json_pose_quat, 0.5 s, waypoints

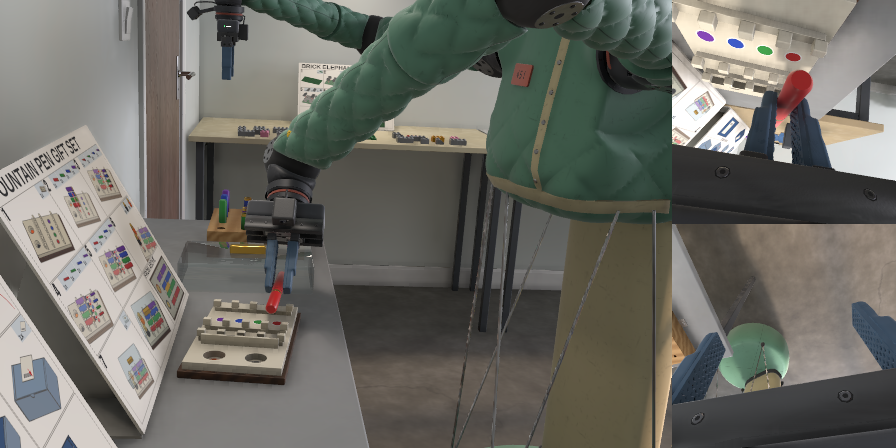R 551 -632 305, 0 0 -100, -34 -94 0, 110. L 726 192 75, 32 63 -71, -89 46 0, 14. Camera 1089 1123 422, -42 -87 -25, -91 42 5
{"right": {"position": [0.551, -0.632, 0.305], "rotation": [0.000, -0.985, 0.173, -0.001], "gripper": 0.110}, "left": {"position": [0.726, 0.192, 0.075], "rotation": [0.326, -0.482, 0.789, 0.199], "gripper": 0.014}}

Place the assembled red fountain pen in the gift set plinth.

{"right": {"position": [0.552, -0.633, 0.305], "rotation": [0.000, -0.985, 0.171, -0.001]}, "left": {"position": [0.726, 0.195, 0.070], "gripper": 0.000}}
